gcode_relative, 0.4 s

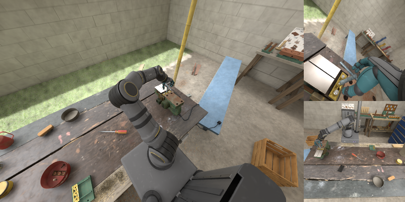R 380 -345 1007, -1 -3 -100, -19 -98 3, 52, tips 12 7 105, 20 71 105, 5 72 105. Base. Head -38 52. Camera -1 111 1559, 49 -39 -78, -62 -78 0

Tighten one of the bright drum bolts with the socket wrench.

G91 G1 X0.4 Y-0.5 Z1.4 A0.3 B0.1 C0.0 S52.4
